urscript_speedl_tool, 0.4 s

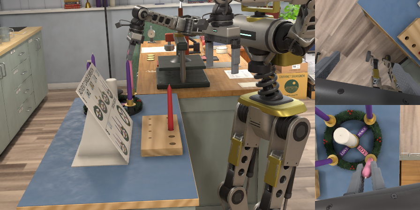R -150 422 2086, -30 95 -7, -21 0 98, 15. L 177 303 1312, 0 100 0, -50 0 87, 110. Base. Camera 1507, -1 30 95, 100 4 0

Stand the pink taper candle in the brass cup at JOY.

speedl(in_tool([-0.009, 0.001, 0.031, 0.00, 0.00, 0.00]), a=5) # right
rq_move(254) # right
speedl(in_tool([0.000, 0.000, 0.000, 0.00, 0.00, 0.00]), a=5) # left
rq_move(0) # left
set_base([0.000, 0.000, 0.000])
